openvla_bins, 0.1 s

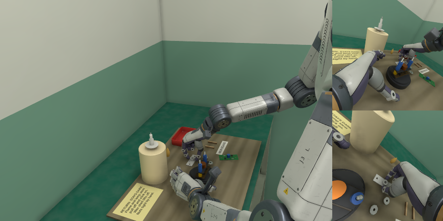R 106 190 1154, 5 90 43, -91 -13 39, 13, tips 15 27 124, 16 65 125, 7 45 66, -10 42 58, -21 41 53. L 104 239 995, 40 9 91, 84 35 -41, 96, tips 15 24 116, 21 -118 116, 5 -119 118, -12 -119 114, -28 -115 94. Base. Camera 696, -6 -90 -43

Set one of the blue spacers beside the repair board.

128 128 128 128 128 128 57 128 128 128 128 128 128 127 126 131 128 126 130 128 128 128 128 128 128 128 128 128 255 128 128 128 128 128 128 128 128 128 128 128 128 128 128 128 128 128 128
